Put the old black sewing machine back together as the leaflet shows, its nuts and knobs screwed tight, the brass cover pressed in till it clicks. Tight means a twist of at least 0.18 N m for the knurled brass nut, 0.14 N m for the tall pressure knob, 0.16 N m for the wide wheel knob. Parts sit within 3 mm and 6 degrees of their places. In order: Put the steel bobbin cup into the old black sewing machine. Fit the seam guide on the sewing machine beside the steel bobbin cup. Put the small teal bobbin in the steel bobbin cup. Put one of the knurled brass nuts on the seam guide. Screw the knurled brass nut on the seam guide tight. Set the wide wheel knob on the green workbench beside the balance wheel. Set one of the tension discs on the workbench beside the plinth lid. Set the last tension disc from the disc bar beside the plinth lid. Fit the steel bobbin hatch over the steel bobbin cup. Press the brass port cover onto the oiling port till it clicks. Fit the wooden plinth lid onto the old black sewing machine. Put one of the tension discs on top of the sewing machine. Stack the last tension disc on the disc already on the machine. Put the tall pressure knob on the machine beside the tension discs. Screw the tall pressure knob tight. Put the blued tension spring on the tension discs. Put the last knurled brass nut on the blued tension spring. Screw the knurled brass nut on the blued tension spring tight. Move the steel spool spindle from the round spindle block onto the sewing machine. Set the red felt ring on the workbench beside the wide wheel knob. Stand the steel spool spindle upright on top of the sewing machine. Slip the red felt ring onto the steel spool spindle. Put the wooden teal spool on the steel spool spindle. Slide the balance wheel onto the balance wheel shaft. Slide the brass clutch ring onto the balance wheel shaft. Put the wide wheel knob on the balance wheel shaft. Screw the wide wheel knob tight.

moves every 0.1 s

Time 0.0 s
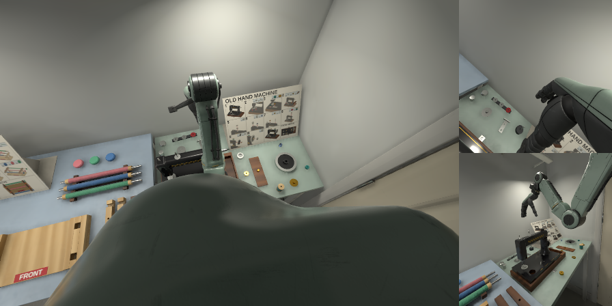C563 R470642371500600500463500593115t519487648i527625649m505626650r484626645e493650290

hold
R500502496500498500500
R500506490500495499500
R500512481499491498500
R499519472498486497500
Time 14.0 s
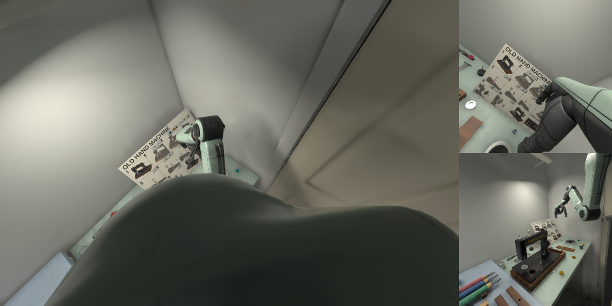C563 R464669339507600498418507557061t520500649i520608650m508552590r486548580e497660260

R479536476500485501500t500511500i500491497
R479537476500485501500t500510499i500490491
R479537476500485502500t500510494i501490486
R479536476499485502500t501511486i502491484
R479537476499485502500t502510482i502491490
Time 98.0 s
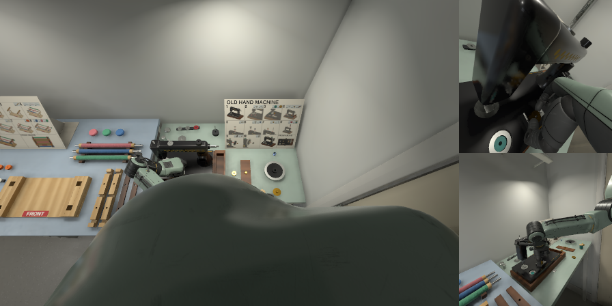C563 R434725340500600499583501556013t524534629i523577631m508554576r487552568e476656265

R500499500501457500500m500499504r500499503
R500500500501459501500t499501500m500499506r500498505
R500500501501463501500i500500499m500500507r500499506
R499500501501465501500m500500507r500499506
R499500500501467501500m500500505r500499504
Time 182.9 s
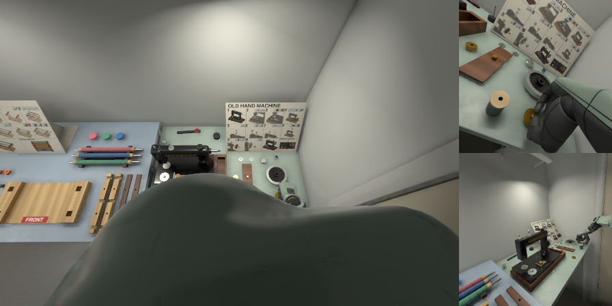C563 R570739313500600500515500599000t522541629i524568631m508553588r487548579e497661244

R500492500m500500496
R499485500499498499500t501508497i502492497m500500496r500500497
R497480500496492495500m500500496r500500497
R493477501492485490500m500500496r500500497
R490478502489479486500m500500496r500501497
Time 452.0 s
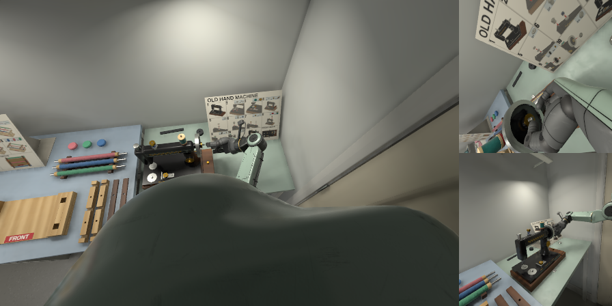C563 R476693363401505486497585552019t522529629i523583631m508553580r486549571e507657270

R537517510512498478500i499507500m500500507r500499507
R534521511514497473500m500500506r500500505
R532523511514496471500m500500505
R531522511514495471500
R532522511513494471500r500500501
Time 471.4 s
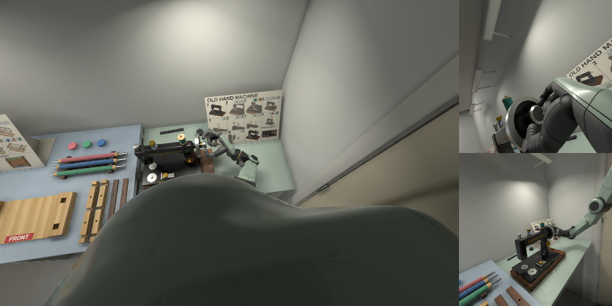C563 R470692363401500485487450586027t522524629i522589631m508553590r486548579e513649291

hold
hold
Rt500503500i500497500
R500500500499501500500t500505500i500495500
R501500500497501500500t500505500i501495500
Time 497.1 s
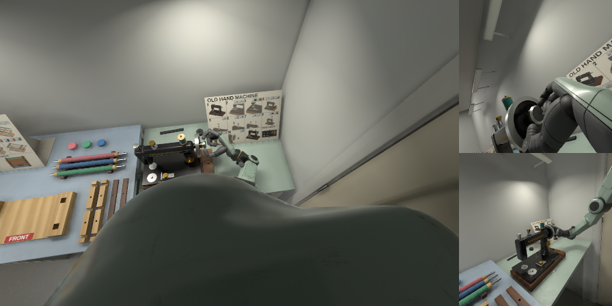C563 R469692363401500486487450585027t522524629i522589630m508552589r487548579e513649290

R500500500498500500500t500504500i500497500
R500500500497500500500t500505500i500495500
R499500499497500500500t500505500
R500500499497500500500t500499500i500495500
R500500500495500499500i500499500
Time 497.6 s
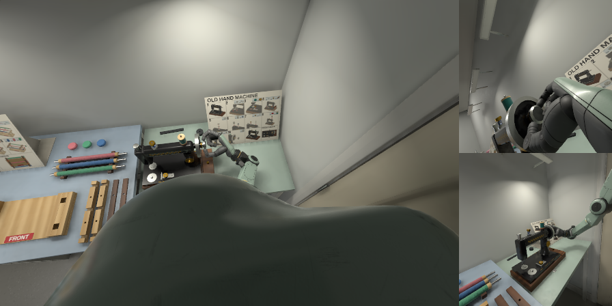C563 R469692363401500485487454588021t522528629i522584630m508552589r487548579e512651287

R500500500492500499500t501501499i501498499m500500499r500500499
R500500499486500498500t501504498i501496498m500500496r500500496
R500500499481501498500t501505498i501495498
R500500499480501497500t500504499m500500496r500500496
R500500499479500497500t500505499i500495499m500500496r500500497
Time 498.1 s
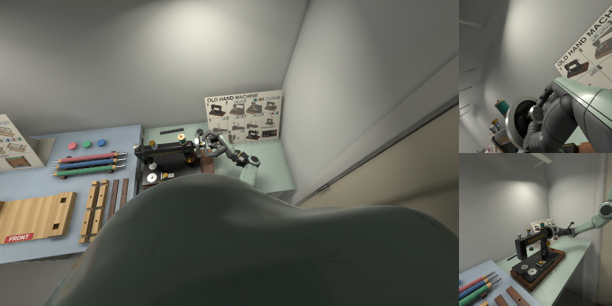C563 R469692363401500485486480597020t522529628i523583629m508552585r487548575e508656273

R501500499479500497500m500500496r500500497
R500500499477501497500t501505499i500494499m500500496r500501497
R500500500474501497500m500500496r500501497
R500500499472500496500i501494498m500500496r500501497
R500500499472500496500
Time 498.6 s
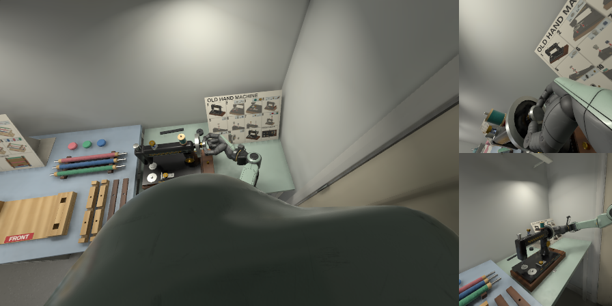C563 R469692362401500486486527595019t522529628i523583630m508552578r487549570e505659264

R500500500471500496500m500501498r500501498
R500500500470500496500
R500499499469500496500
R500499499468499496500m500501499r500501499
R500500500466499496500
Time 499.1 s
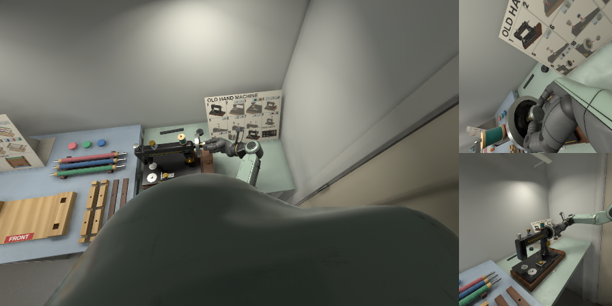C563 R469691362401500486490576564019t522530628i523582630m508554576r487551568e505659265

R500499500464500495500
R500499500463500494500
R500499500459499494500
R500499500456499494500
R500499500470499496500
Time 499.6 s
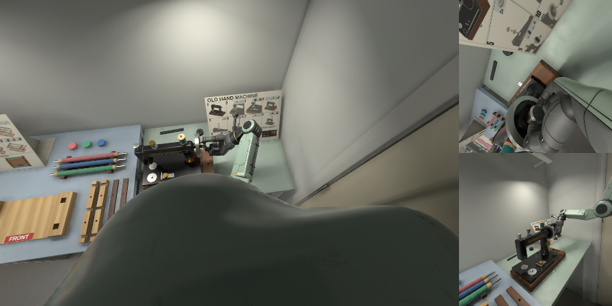C563 R469691361401500486501600494020t522529629i523582630m508554576r487551567e508653283

R500500500489499498500
hold
hold
Rt501504499i501495499
R500500500502500501500t500502500i500498500
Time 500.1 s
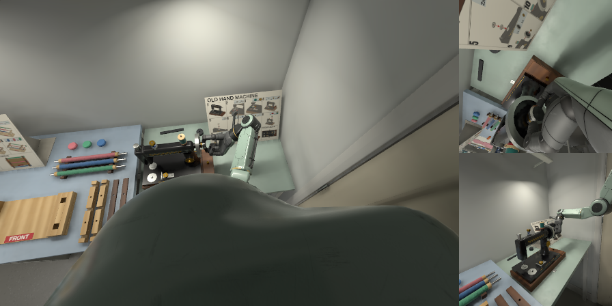C563 R469691362401501486503599484020t522529629i523582630m508554576r487551567e508652287

R500500500505500501500t499500500i499500500
R500501500511500502500t500499500i500501500
R500501500524500504500
R499501500536500506500t500499499i500501499
R499501500540500506500t499498499i500502499
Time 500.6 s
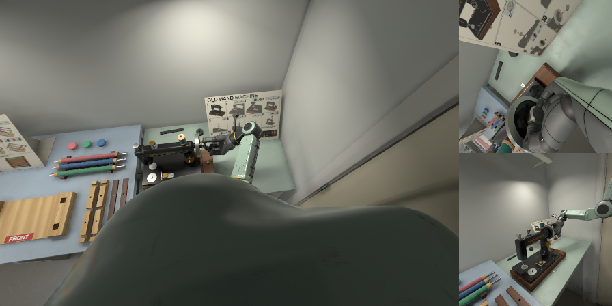C563 R469691362401500485497598519023t523527629i523584630m508554576r487551567e507655277

R500501499539501505500t499495500i500504500
R500501500537501505500
R500501501535501506500t500498500m500499504r500499504
R500501501532501506500t500501500i499501500m500499507r500499506
R500500501530501505500m500500507r500499506
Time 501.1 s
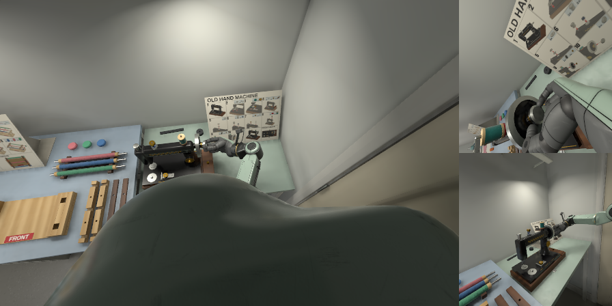C563 R469692362401500485488563577028t522523629i522588630m508553580r487550571e505659264

R500500501529501504500m500500507r500499506
R500501500529501504500m500499506r500499506
R500500500528501504500m500499505r500499504
R500500501528500504500r500499502
R500500501528500504500
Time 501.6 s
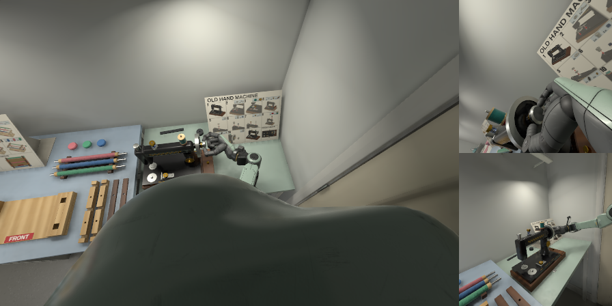C563 R469692362401500485485512598027t522524629i522588630m508552589r487549579e506659265

R500500501525500504500r500500501
R500500500519500503500
R500500500515500502500
R500500500514500502500
R499500500514500502500
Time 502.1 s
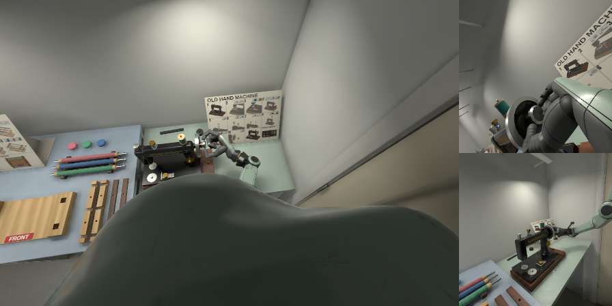C563 R469692362401500486486474596027t522524629i522588630m508552589r487549580e509656275

R500500501514500502500
R500500501514499502500
R500500500514499502500
R500499500510500501500
hold
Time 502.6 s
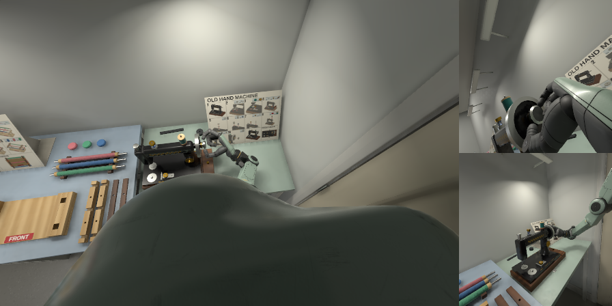C563 R469691362401499486488451586027t522524629i522588630m508552589r487549580e512650288

hold
hold
R500501500t500501500
Rt500505500i500496500
R500501500499499499500i500495500
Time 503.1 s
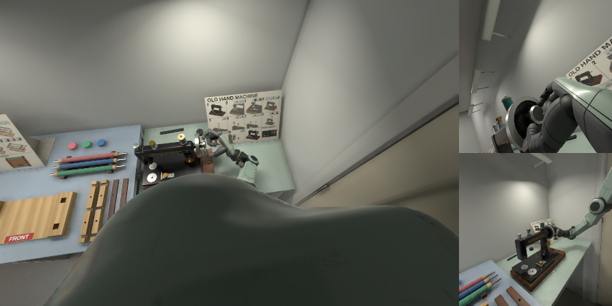C563 R469692363401500486488451586025t522526629i522587630m508552589r487549580e512650290

R499500500497499499500t500504500
R500500500494500499500t500498499i500495500
R500500500491500499500i500495500
R500500499487500498500t501499500i500500499
R500500499482501497500t500503500i500499499m500500499r500500499
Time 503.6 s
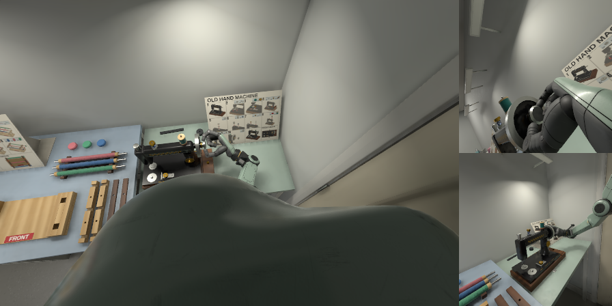C563 R469692363401500484485464592022t522526628i523582630m508552589r487549580e510654281

R500501499480501497500t501505499i501497498m500500496r500500496
R500500499480501498500t501505499i501495499
R500500499480501498500t501505499i501494499m500500496r500500496
R501500499478500497500m500500496r500500497
R500500499475500496500t501505499i501494498m500500496r500500497
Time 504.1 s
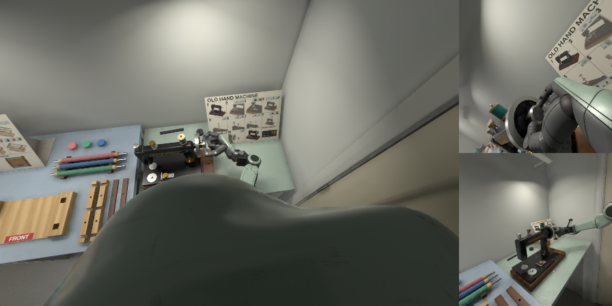C563 R469692362401500485485499599019t522529629i523582630m508553584r487549575e507658267

R500500499473500496500m500500496r500501497
R500500499472500496500m500500496r500501497
R500500499471500496500
R500500500470500496500t500505498m500501497r500501497
R500499500469500496500
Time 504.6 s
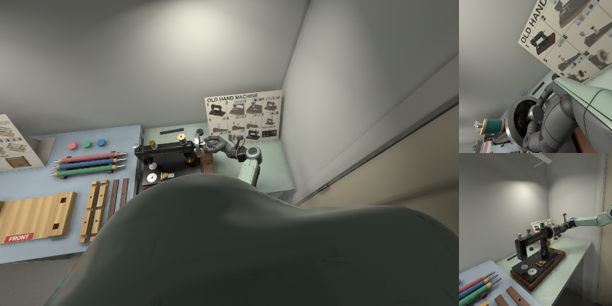C563 R469692362401500485487555582019t523529629i523582630m508553578r487550570e505659263

R500499500469500495500
R500500500467500495500m500501499r500501498
R500499500464500495500
R500499500463499495500
R500500501459499494500
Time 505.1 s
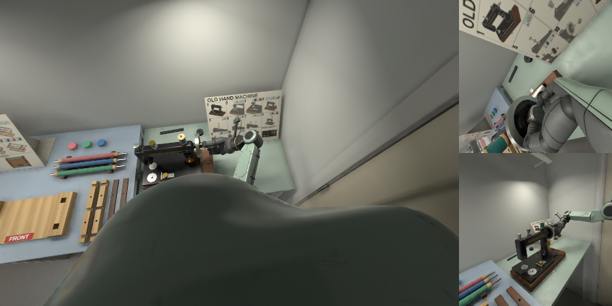C563 R469691361401500486496595531020t522529629i523582630m508554576r487551567e506657273

R500499501455499494500
R501499500466499495500
R500500501485499498500
hold
hold
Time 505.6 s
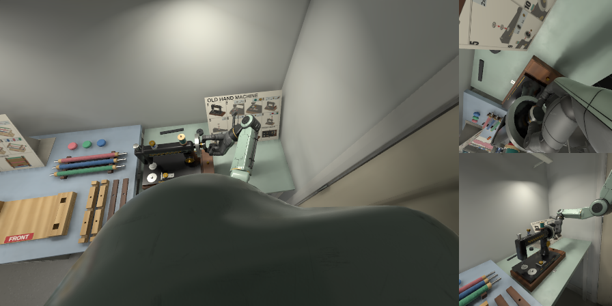C563 R469691361401501486503599485020t522529629i523582630m508554576r487551567e508652286

R500500500500500500500
hold
hold
hold
R500500500500500500500
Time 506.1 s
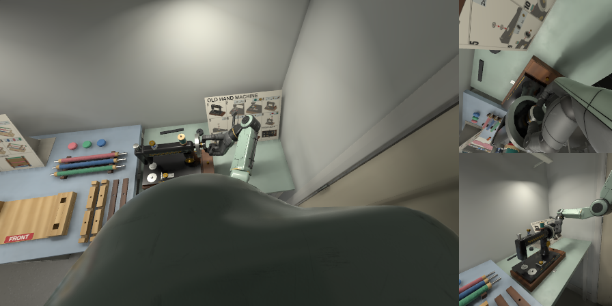C563 R469691361401501486503599485020t522529629i523582630m508554576r487551567e508652286

hold
hold
hold
R500501500501500501500t501504499i500495499
R501501500502499502500t500502499i500498499
R501501500505499502500t499500500i501500500
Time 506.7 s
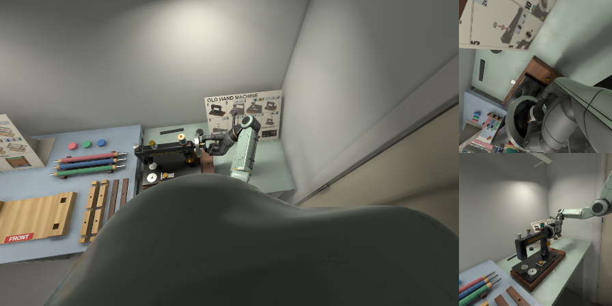C563 R469691361401500485502599486020t523529629i523582630m508554576r487551567e508652286

R500501501510500501500t499499500i500501500
R500502500523500503500
R500502500536500506500t500499499i500501499
R500501499541500506500t500498499i500502500
R500501499539500506500t499496500i499504500
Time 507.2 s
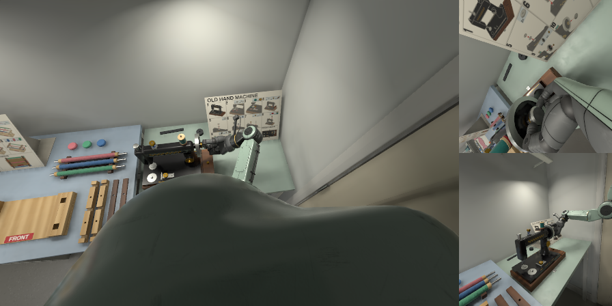C563 R469692362401501485495594535023t523527629i523584630m508554576r487551567e506657273

R500501500536501506500t499496499
R500501501535501506500t500498500i500503500m500499502r500499502
R500501501533501505500m500499506r500498506
R500500500530501504500t500501500i500501500m500500507r500498509
R500500500529501504500t500501500m500500507r500498508
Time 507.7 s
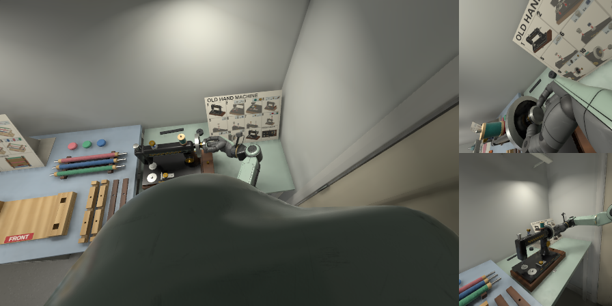C563 R469692362401501485487553584028t522523629i523588630m508553581r487549573e505659263

R500501500529500505500m500500506r500499506
R500501501528500505500m500499506
R500500501528501504500r500500502
R500500501528500504500
R500500500525500504500
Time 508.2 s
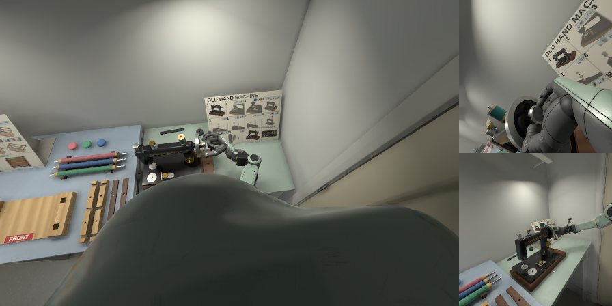C563 R469692362401500485485500599027t522524629i522588630m508553589r487548579e507658268

R500500500519500503500
R499500500514500502500
R500499501513500501500
R500499500513500501500
R500500500513499502500
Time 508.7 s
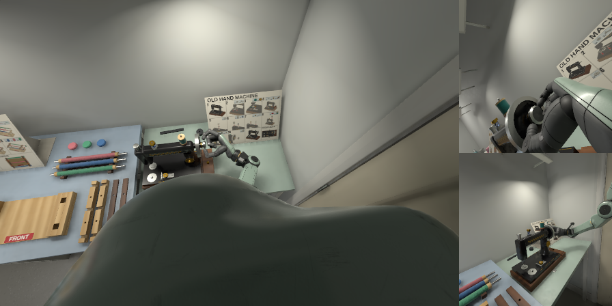C563 R469692363401501486486472595027t522524629i522588630m508553589r487548579e509655277

R500501500513499502500
R500500501514500502500
R499499501512500502500
R499499500
R500500499502499500500
